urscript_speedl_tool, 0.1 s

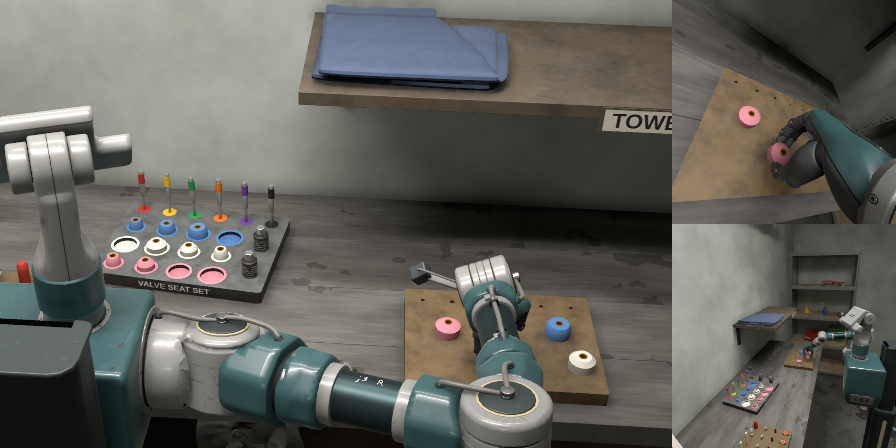R 251 993 1150, 1 100 3, 42 -3 91, 29, tips 15 24 124, 24 67 125, 7 68 125, -10 40 58, -21 41 52. Base. Camera 1058, 1 56 83, 100 -2 0

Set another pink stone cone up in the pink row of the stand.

speedl(in_tool([0.218, 0.008, -0.033, 0.00, 0.01, -0.33]), a=5)
rq_move(218)
set_thumb([0.000, 0.000, 0.000])
set_index([0.000, 0.000, 0.000])
set_middle([0.000, 0.000, 0.000])
set_ring([0.000, 0.000, 0.000])
set_little([-0.002, 0.006, -0.010])
set_base([0.000, 0.000, 0.00])
